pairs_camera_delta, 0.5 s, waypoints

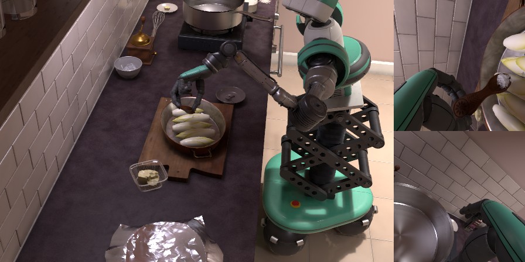R 159 -656 2280, -36 66 66, -88 -48 0, 96, tips 15 -12 123, 21 106 124, 4 106 125, -13 107 122, -28 104 102. L -34 -81 1750, -17 98 -5, 97 16 -20, 32, tips 15 -22 124, 24 -68 125, 6 -69 125, -10 -43 56, -22 -42 51. Camera 1176, 3 -79 -62

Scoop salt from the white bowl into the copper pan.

R: position x=+0 y=+0 z=+0 | L: position x=+15 y=-12 z=-18 rotation rx=-20.6 ry=-3.1 rz=+3.8 grip=-15 thumb thumb_x=+0 thumb_y=-17 thumb_z=-4 index index_x=-1 index_y=+8 index_z=-2 middle middle_x=+0 middle_y=+8 middle_z=-2 ring ring_x=+0 ring_y=+1 ring_z=+0 little little_x=+1 little_y=+0 little_z=+0
